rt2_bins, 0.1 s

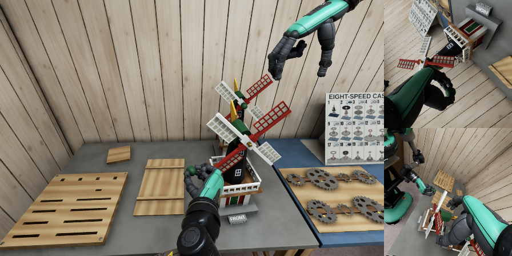R 478 -269 1372, -7 -8 -99, 15 99 -9, 80, tips 15 -1 124, 24 94 125, 6 94 125, -10 40 66, -22 39 60. L 426 -24 1115, 87 47 -15, -45 88 13, 18, tips 15 -31 124, 23 -63 125, 6 -64 125, -10 -43 56, -22 -41 51. Base. Head -3 31. Camera 96 -5 1471, 84 -4 -53, -5 -100 0

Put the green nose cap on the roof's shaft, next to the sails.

0 136 135 128 129 126 133 42 128 128 128 128 128 128 128 128 128 128 128 128 128 128 128 127 113 132 138 128 117 246 128 128 128 128 128 128 128 128 128 128 128 128 128 128 128 128 128 128 128 128
